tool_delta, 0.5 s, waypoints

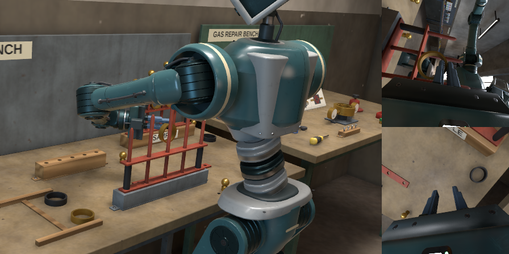R 179 548 2024, -26 97 -1, -4 0 100, 34. L -21 485 1613, 100 0 4, 0 -100 -1, 8. Base. Camera 700, 3 29 96, 99 -12 0

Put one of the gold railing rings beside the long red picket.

R500500499500500499500 L471492529500500500492 B500500500
